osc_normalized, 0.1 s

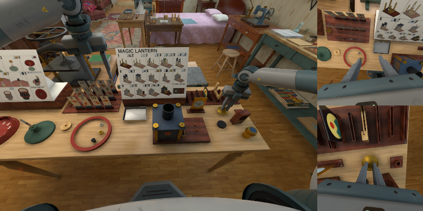R 572 -477 36, 0 0 -100, -30 -95 0, 19. L 585 217 312, 0 0 -100, 18 -98 0, 68. Base. Camera 133 -7 620, 65 -5 -76, -8 -100 0

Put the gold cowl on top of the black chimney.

[-0.013, 0.048, 0.115, -0.001, -0.005, 0.029, 1.00, 0.000, 0.000, 0.000, 0.000, 0.000, 0.000, -0.06, 0.000, 0.000, 0.000]
